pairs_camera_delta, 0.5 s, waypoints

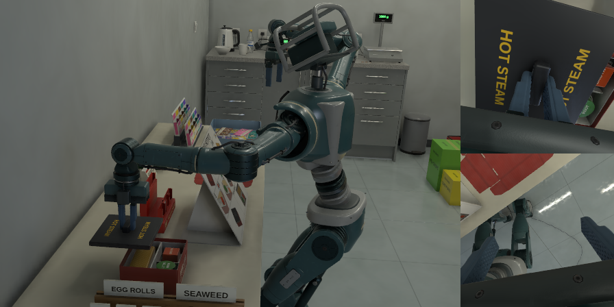R 173 -287 2159, -4 95 31, 41 -26 87, 110. L -277 193 1471, -4 95 30, 100 6 -6, 17. Base. Camera 774, 4 -95 -31

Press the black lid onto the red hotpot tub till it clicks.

L: position x=+27 y=+8 z=-14 rotation rx=+0.3 ry=+0.0 rz=-0.1 grip=-8 | base forward=+0 left=+0 turn_left=+0.0
